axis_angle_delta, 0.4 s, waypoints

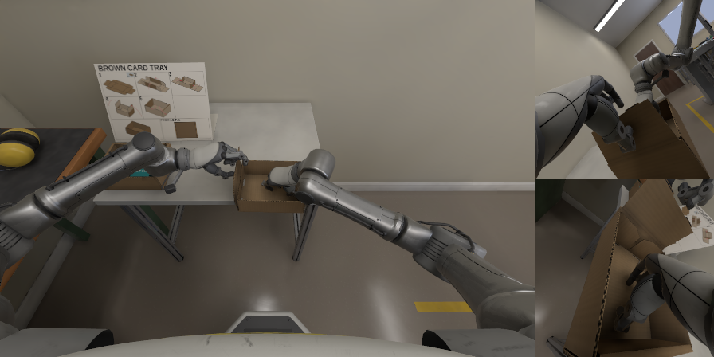R 563 -43 7, 16 -7 -98, 35 94 -1, 29, tips 15 19 123, 16 82 123, 7 47 80, -11 44 71. L 557 85 141, 13 -70 -70, -12 69 -71, 26, tips 15 -22 122, 16 -81 124, 7 -47 81, -11 -43 72. Base. Head 0 52. Camera 126 -1 649, 62 0 -79, 0 -100 0

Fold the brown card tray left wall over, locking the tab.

right position: 0.0 -0.1 -1.5; rotation: -0.83 0.49 -0.28 1.5; gripper: 2.8; thumb: 0.1 0.7 0.0; index: -0.2 1.2 0.5; middle: 0.0 0.0 0.0; ring: 0.0 0.0 0.0
left position: -1.0 9.8 -0.8; rotation: 0.97 0.22 0.12 7.9; gripper: 2.6; thumb: 0.0 -0.1 0.0; index: 0.0 0.0 0.0; middle: 0.0 0.0 0.0; ring: 0.0 0.0 -0.1
base: 0.0 0.0 0.0
